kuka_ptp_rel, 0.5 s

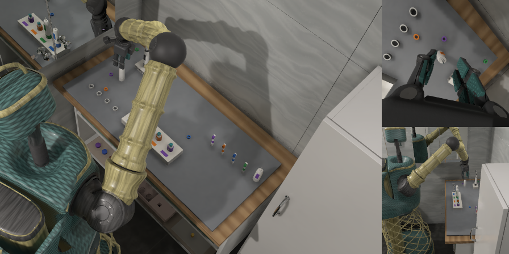R joints 129 -4 40 90 143 42 139, 758 177 147, 11 13 -99, 99 10 12, 46. Torso joints 576. Base. Camera -406 -568 1688, 54 17 -82, 47 -88 13

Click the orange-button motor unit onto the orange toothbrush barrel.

PTP_REL {A1 -0.92, A2 0.45, A3 0.80, A4 -0.15, A5 -1.83, A6 0.77, A7 -4.12}
